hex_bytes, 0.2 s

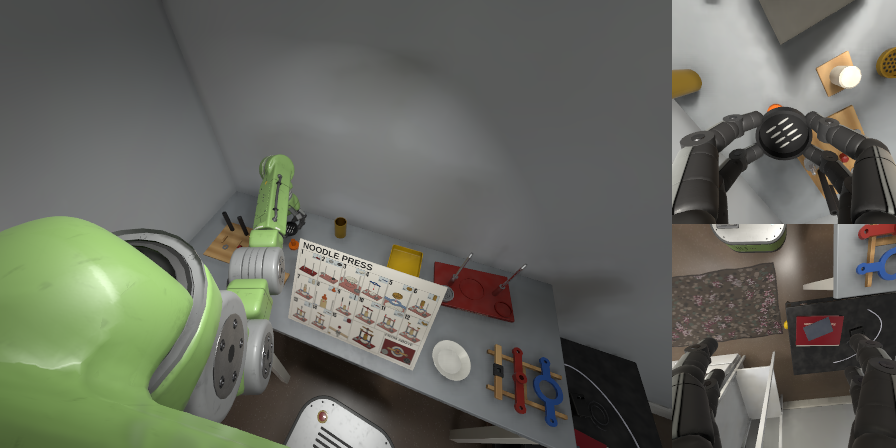R 576 617 -186, 0 100 0, 46 0 89, 126, tips 18 -74 147, 18 74 147, -18 74 147, -18 -74 147. L -163 705 572, 0 100 1, -78 0 -62, 40, tips 20 28 146, 18 -28 146, -18 -28 146, -18 28 146. Base. Head 28 50. Camera 880, 0 77 64, 100 0 0

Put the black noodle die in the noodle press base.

8008008008008008000008008008008008008008008008008008008009A263E732800800800CC7800800800800800800800800800800800800800800800800800
